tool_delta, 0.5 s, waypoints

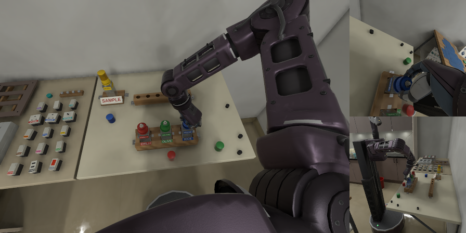R 51 507 300, -20 98 7, 91 21 -36, 32, tips 12 17 105, 20 61 106, 6 61 105, -8 34 55, -18 33 49. Base. Head -19 58. Camera 650, 0 84 54, 100 0 0

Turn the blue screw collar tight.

R500500499501528631485t502514497i499491498m500493498r500500496l501500496 B500500500 E501500
